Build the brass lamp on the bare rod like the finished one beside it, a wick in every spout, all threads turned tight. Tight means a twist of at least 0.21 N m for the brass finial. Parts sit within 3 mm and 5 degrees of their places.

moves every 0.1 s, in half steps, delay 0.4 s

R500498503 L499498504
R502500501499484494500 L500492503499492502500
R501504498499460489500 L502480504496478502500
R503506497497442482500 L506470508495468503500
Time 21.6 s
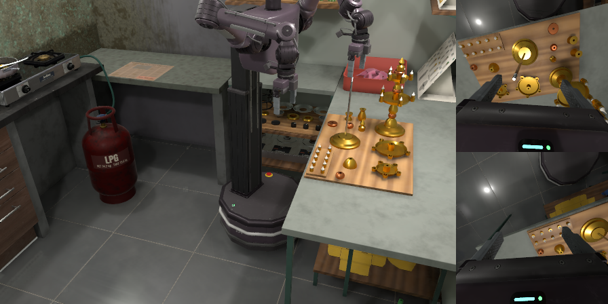C531 R549683634500600500561500579110e479593653 L628666679500600500561500579110e609573757

R503508497494432479500 L514462511493460505500
R504508495492428478500e465514520 L523462516492456506500
R504506495489428478500e471504525 L529464521492456506500
R507506495484428479500 L536466525494456508500
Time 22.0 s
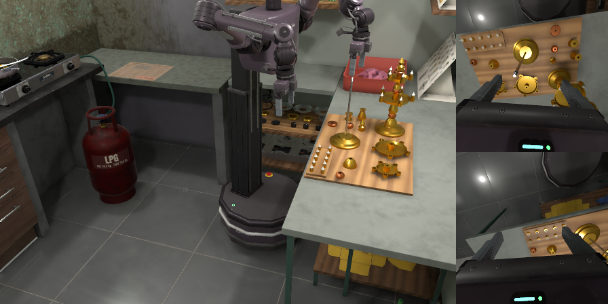C531 R549684633506600501543497590110e476595653 L629664679499600498552502585110e610572759

R507508495481428476500 L540466527494458508500
R505508494478430477500 L545466530494458508500e538510536
R502506494475430477500 L549468532495456509500e546516535
R504506495472430477500 L553470536495456512500e543516533
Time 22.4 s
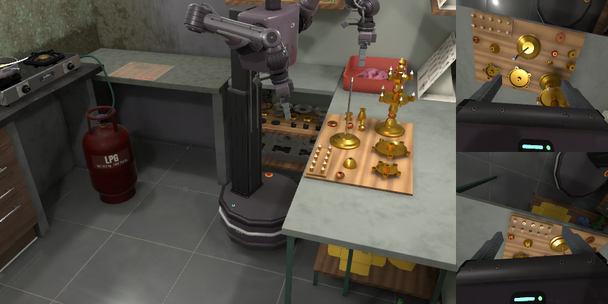C531 R550686631522597502490501600110e468598658 L634656682496600492521509597110e615571766

R504506495471432476500 L556472539495458512500e539518532
R504506495468434476500 L558474540497458510500e534520528
R504506495465436476500 L558476540497458510500e532520524
R502506494462438477500 L559478538495458512500e531520523
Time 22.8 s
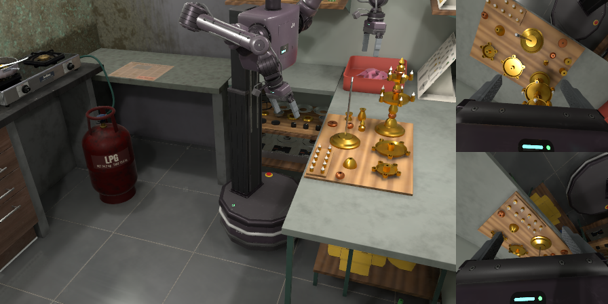C531 R552688629539592502443523579110e463599665 L645649688492599486487513598110e623572775

R504504493459440477500 L559480538497458513500e532522518
R504504493455440476500 L559482538497458513500e525520513
R502506494452442476500 L558486537499458514500e520518511
R503506497452446476500 L555488537497460516500e515514507
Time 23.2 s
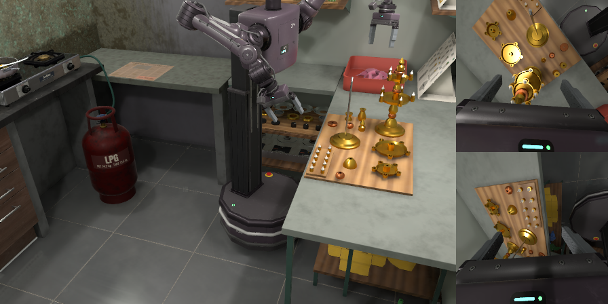C531 R553690628554584503420550534110e460598669 L658643696489597479455514588110e631576783

R502504494449446476500 L552490535497460516500
R502504494447448477500 L544494531499462514500
R504506495445452475500 L534496525500468513500
R502506494444454474500 L520498517501480508500
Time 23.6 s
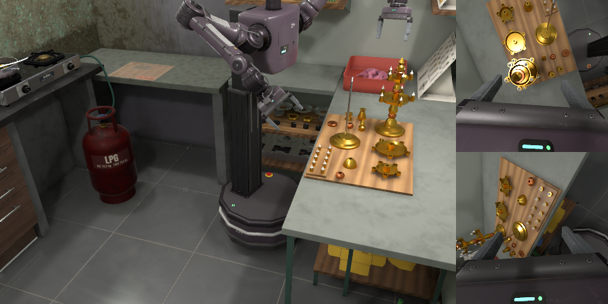C531 R554691626567574503428566479110e459598671 L671640704486595473428509569110e636581787

R502504494442456476500 L508498506500492503500
R502504494439458476500
R502504494438460475500
R501504496439466476500 L499500504
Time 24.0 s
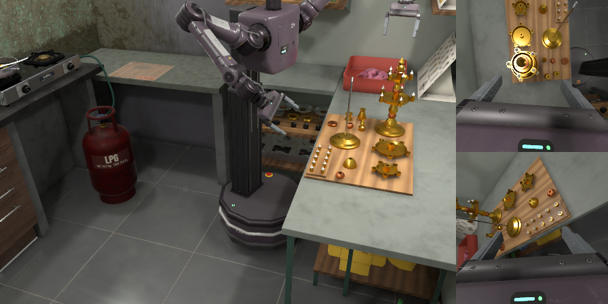C531 R554693624579562503457558430110e459600669 L680638710483593469412500548110e639583789

R501504496444472480500
R501502498460480485500
hold
hold
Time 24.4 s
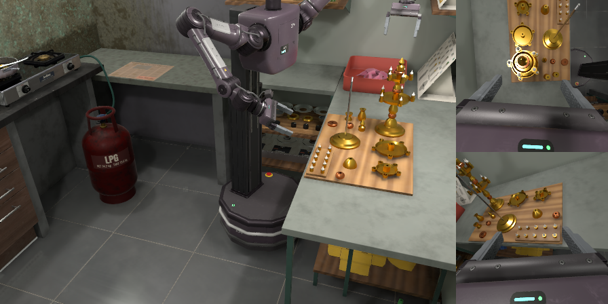C531 R555694622588547504492523403110e460603664 L680638710483593469411500546110e639584789

hold
hold
L499498504
R499496504 L498498506
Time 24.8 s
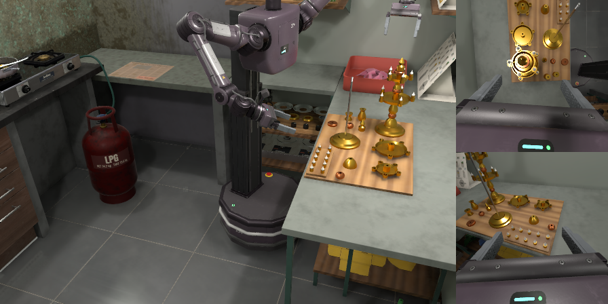C531 R555695621591541504504500400110e461607661 L681638710483593469411500546110e639584789

L498498506
R499496504
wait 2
R515512510499502504477
R532528518500504510460
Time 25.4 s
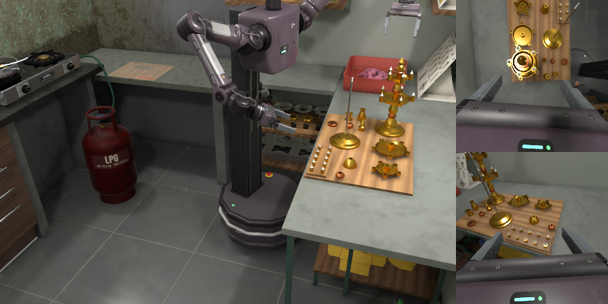C531 R555694621591541504504500400110e460606661 L680638710483593469411500546110e639583790

R549546525500506518460
R565562531501508524460
R573570534500510526460
R573570537501510527460
R573570537501510527460
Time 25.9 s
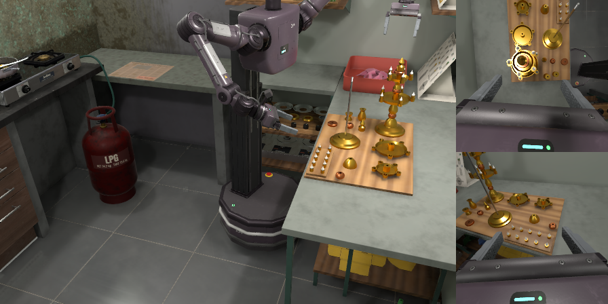C531 R558697623590544503503500400108e461607660 L680638710484593469411500546110e639583790

R573570537500510528500
R572568536498508527500
R567562532500508526500
R551550526502508520500
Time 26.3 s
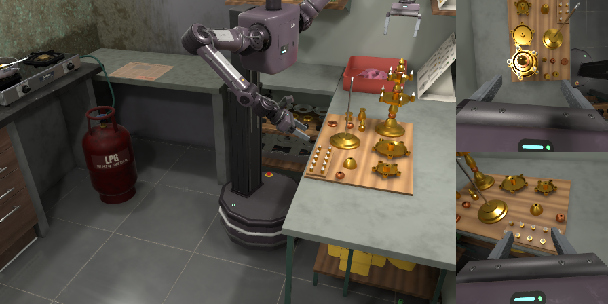C531 R574712630580560498496501400070e466618649 L681638710483593469411500546110e639583790

R536532519500506513500
R518516512499502507500
hold
hold
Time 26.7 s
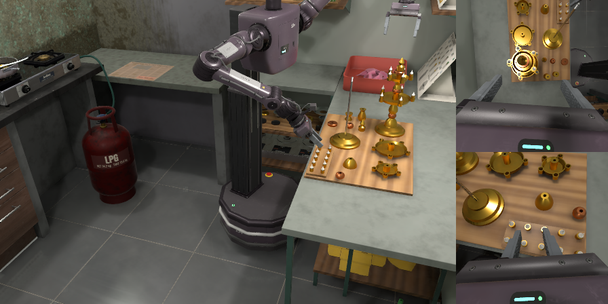C531 R590728637566575493489500401032e476642639 L680638710484593469411500546110e639583790

hold
hold
hold
R499500502
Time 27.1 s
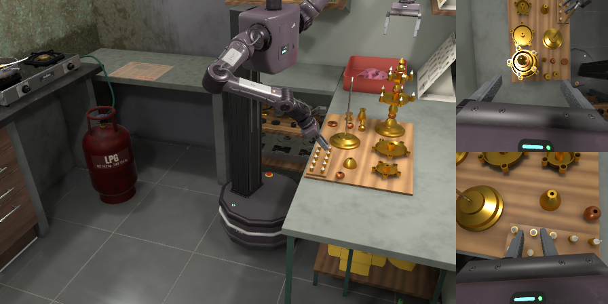C531 R595733639561579492487500401030e482651637 L681638710483593469411500546110e639583790

R497500500
R497500500
hold
hold
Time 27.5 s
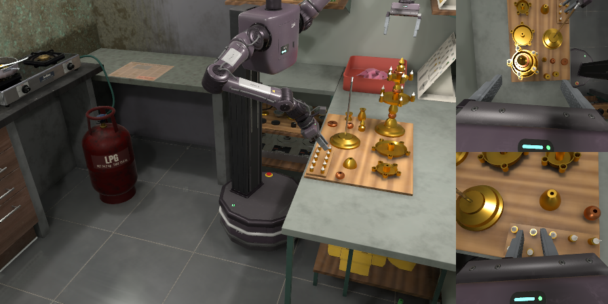C531 R595733639561579492487500401030e482651637 L681638710483593469411500546110e639583790

R504516501
R510532500
R511538499
R508532499500500500470
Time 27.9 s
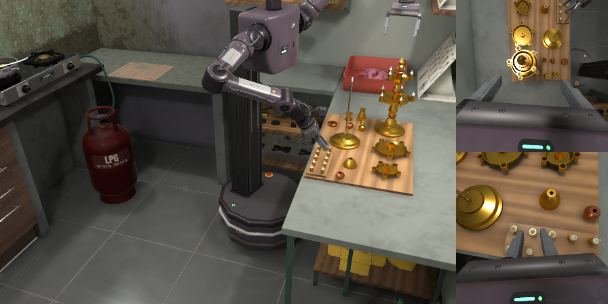C531 R595733639561579492487500401030e481650637 L680638710483593469411500546110e639583790

R504520501
R502508501
R500502503
hold
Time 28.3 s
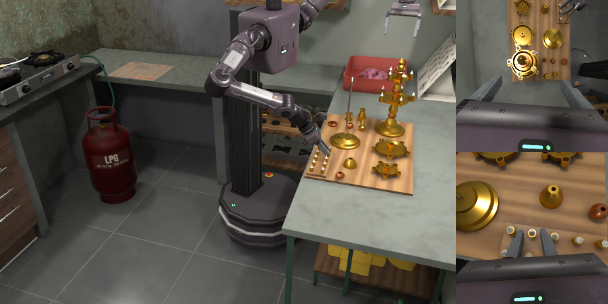C531 R597740639561579492487500401030e484655637 L681638710483593469411500546110e639583790

hold
hold
hold
hold
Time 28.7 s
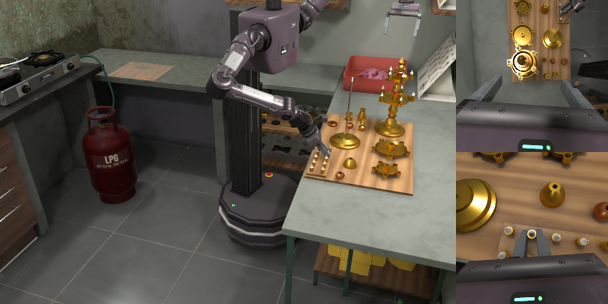C531 R598742639561579492487500401015e485657637 L680638710483593469411500546110e639583790

R499482502
R503462503
R523452506
R546450510499496502500
R575454516500492500500e564530485
R597460518500492500500
R606468520500492500500
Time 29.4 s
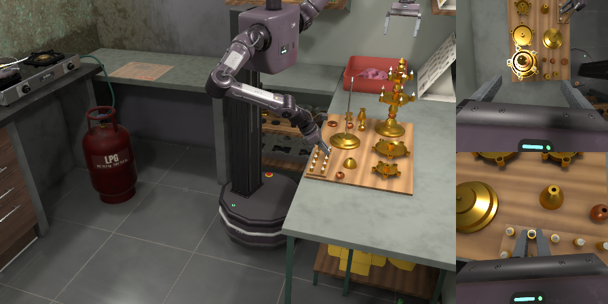C531 R598738639561579492487500401014e484655637 L681638710483593469411500546110e639583790

R609474522500492500500
R607480524498492499500
R606486525498492499500
R606494525500494500500
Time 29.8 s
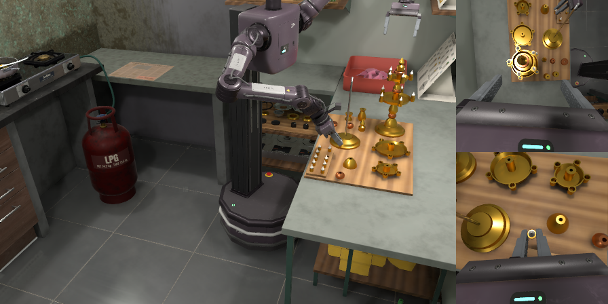C531 R613728641561579495491500400014e496661634 L680638710484593469411500546110e639583790

R606500525500494500500
R608506527498492499500
R606512528498494499500
R599522530500494500500
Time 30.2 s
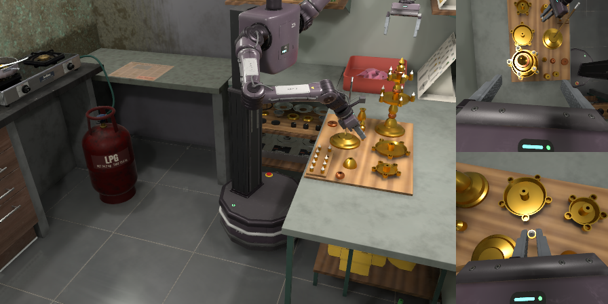C531 R638725646562579499498500400014e520668635 L681638710483593469411500546110e639583790

R590530530500494500500
R569530523498494499500
R546526517
R519514508500498497500
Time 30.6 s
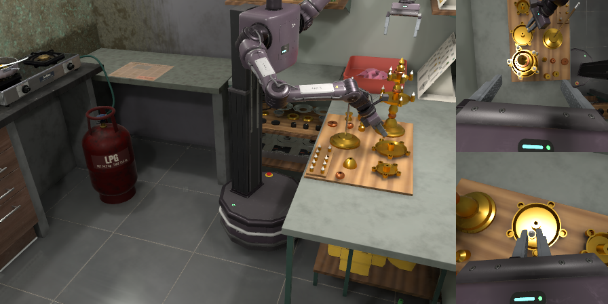C531 R662726651561579502503500400014e544670641 L681638710483593469411500546110e639583790

hold
hold
hold
hold
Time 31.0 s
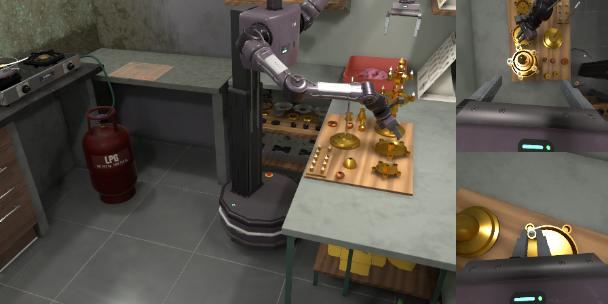C531 R678733657561579504507500400014e560669651 L681638711483593468411500546110e639583791

hold
hold
hold
hold
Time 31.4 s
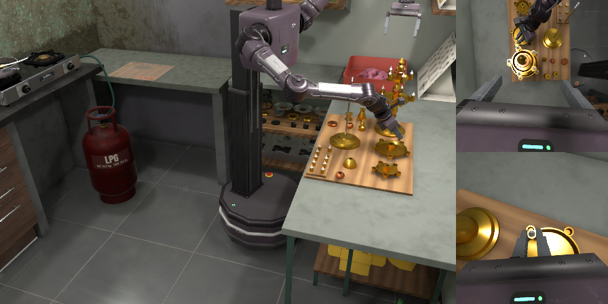C531 R679733657561579504508500400014e560669651 L681638710483593468411500546110e639583791

R510496503
R522496508
R519504508
R507516504
R499520502
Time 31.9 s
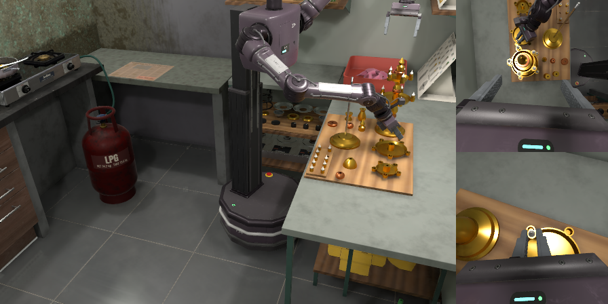C531 R679734657561579505508500400014e560669651 L681638710483593468411500546110e639583790

R496520499500500500510
R496514499
R497506500
hold
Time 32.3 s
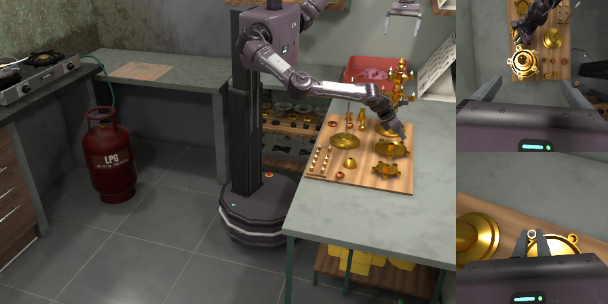C531 R683735658561579505508500400014e565668655 L681638711483593468411500546110e639583790

R496498502
hold
hold
hold
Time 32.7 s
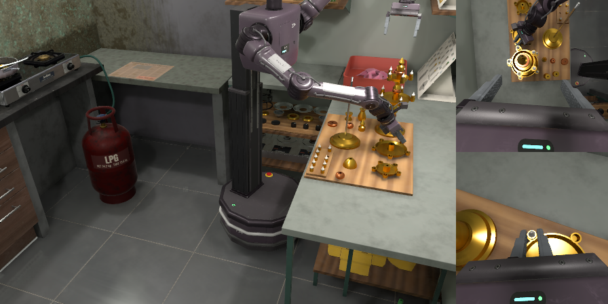C531 R683739658561579505508500400024e566669656 L681638710483593468411500546110e639583790

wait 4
R494496501
hold
R496498499
hold
R494496501
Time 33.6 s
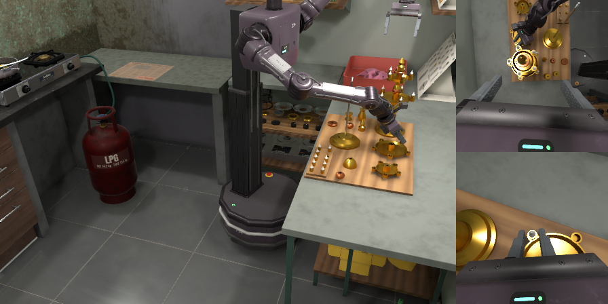C531 R683739658561579505508500400024e565669656 L681638710483593468411500546110e639583790

R484482500
R470468499500500500503
R448460494
R428460487500498500506
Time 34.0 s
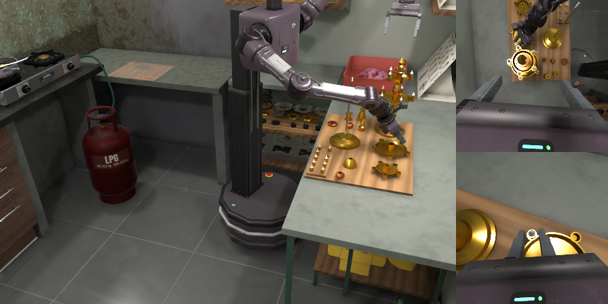C531 R683739658561579505508500400024e565669656 L681638710483593468411500546110e639583790

R412466481
R402474481
R396484479
R394488480503502500500
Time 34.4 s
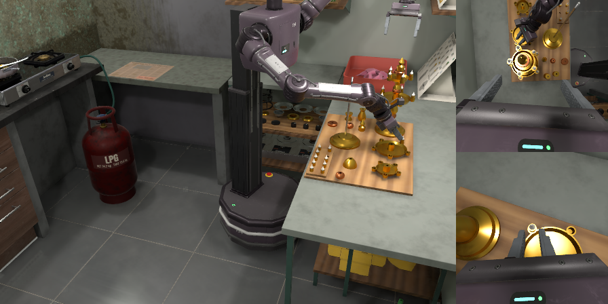C531 R677733658561579504508499400024e558669650 L681638711483593468411500546110e639583791

R395492483503506500500
R393494485500508500500
R394498487500510500500
R395502489500512500500
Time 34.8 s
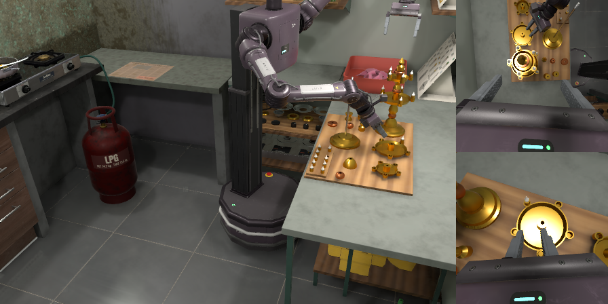C531 R656727653561579504509499400030e538670639 L681638710483593468411500546110e639583790

R394508493500514500500
R394512496502514501500
R399516500502514501500
R407520503500514500500
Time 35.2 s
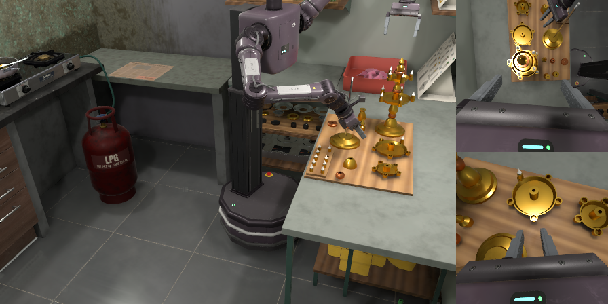C531 R633726650562579501502500400030e516667634 L681638710483593468411500546110e639583790

R427522504500510500500
R449518505
R473510504500502500500
hold
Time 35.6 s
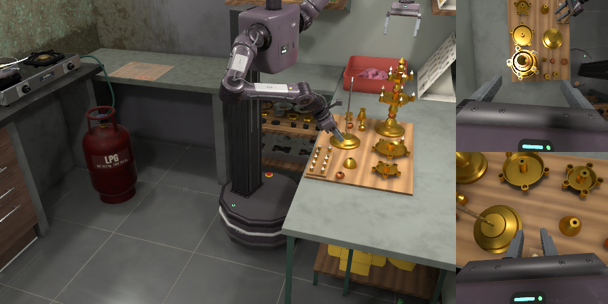C531 R610729649561579495492500400030e494660635 L680638710483593469411500546110e639583790

hold
hold
hold
hold
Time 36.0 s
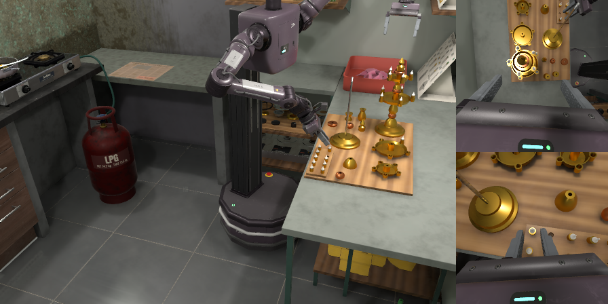C531 R598733649561579492487500401030e485654637 L680638710483593469411500546110e639583790

R500498503
hold
R500500503
hold
hold
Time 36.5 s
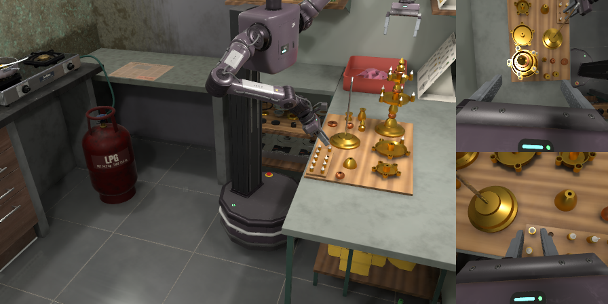C531 R598733649561579492486500401030e485654637 L680638710483593469411500546110e639583790

R499498502
R502508501
R508524499
R513534500
R513534500
R507528501500500500470
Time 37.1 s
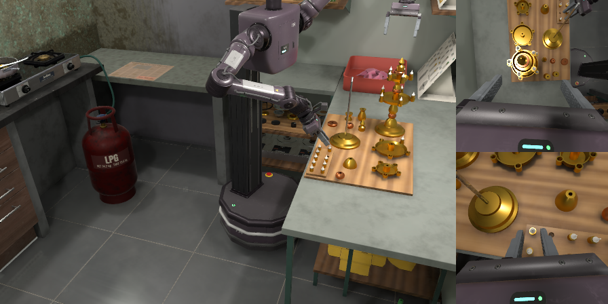C531 R598733649561579492486500401030e485654637 L681638710483593469411500546110e639583790

R504516501
hold
hold
hold
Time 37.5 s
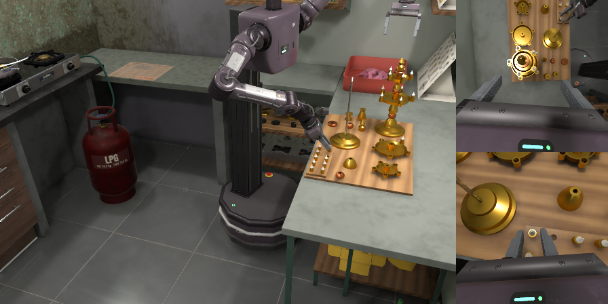C531 R601739649561579492487500401030e488659637 L681638710483593469411500546110e639583790

hold
hold
hold
hold
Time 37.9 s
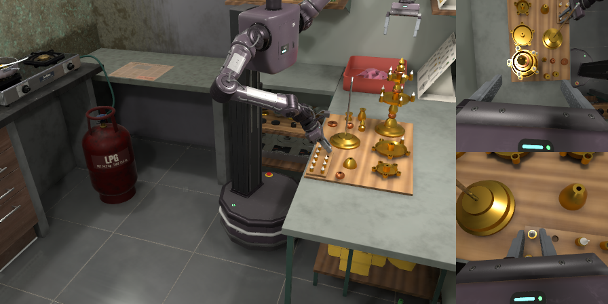C531 R602742649561579492486500401019e489661637 L680638710483593469411500546110e639583790

R499482502
R502466501
R517458498
R538456495
R564458491500502500500
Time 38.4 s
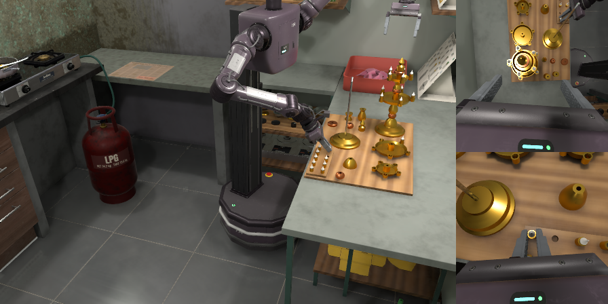C531 R602741649561579492486500401014e489661637 L681638710483593469411500546110e639583790

R585460488
R597466487
R600472486
R601478488498502499500
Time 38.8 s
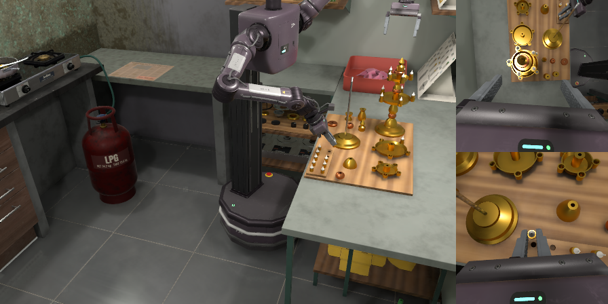C531 R607732648561579492486500401014e491660636 L680638710484593469411500546110e639583790

R601484488
R601492488
R601498488500498500500
R600506489
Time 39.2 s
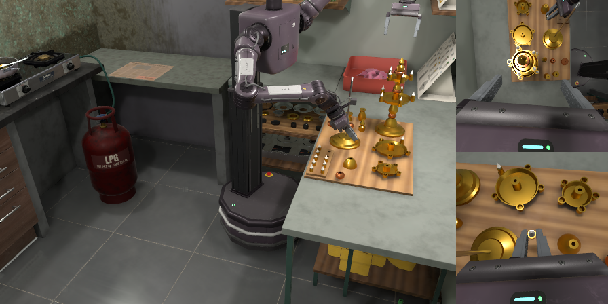C531 R629726644561579491485500401014e509667634 L681638710483593469411500546110e639583790

R598514488
R594524487
R587528489498498499500
R567528491
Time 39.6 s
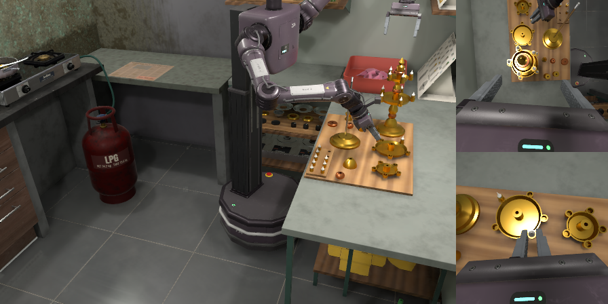C531 R652725641561579492486500401014e531670637 L681638710483593469411500546110e639583790

R542524493
R517514496
hold
hold
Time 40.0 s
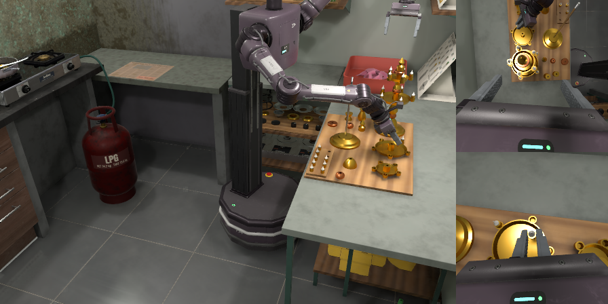C531 R673731639561579492487500401014e552669645 L681638710483593469411500546110e639583790

hold
hold
hold
R497498500
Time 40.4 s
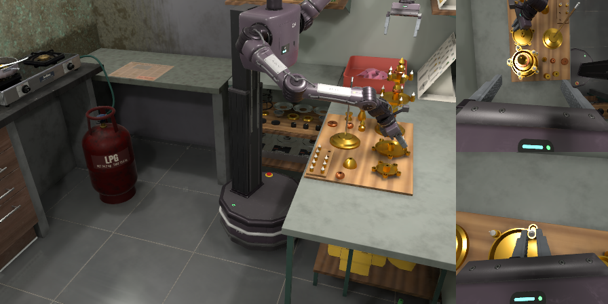C531 R677733638561579492487500401014e559668649 L681638710483593468411500546110e639583791

R497498500
hold
R497498500
hold
hold
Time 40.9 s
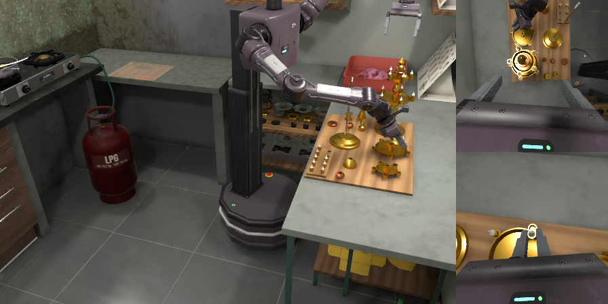C531 R677734638561579492487500401014e559668649 L681638710483593468411500546110e639583790

R514494499
R528494494
R523504498
R508518499
R500520500
R494520501500500500510
R494514501
